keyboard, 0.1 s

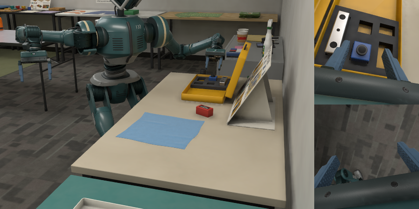R -550 441 1554, 9 93 -37, -98 1 -20, 110. L 313 508 1983, -23 64 -74, -96 0 29, 62. Base. Camera 598, 0 35 94, 100 1 0

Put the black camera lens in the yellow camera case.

L> a6 r1 w22 i2 q1
